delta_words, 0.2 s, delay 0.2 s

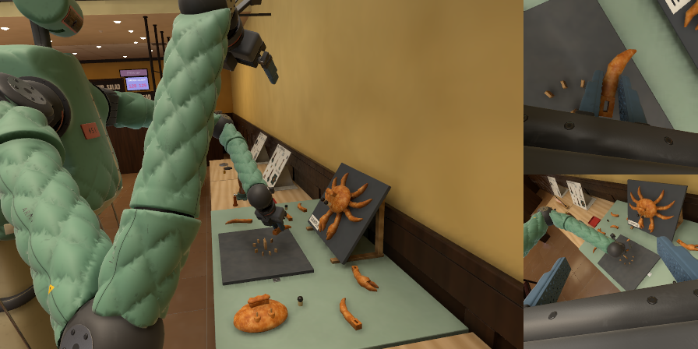R -24 -51 743, 26 45 85, 84 32 -43, 110. L 39 520 1207, 32 80 50, 84 0 -54, 21. Camera 1469, -1 24 97, 100 6 0

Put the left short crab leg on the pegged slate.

R right 0 tipaway 0 L left 2 down 4 away 4 tipaway 0 close 2
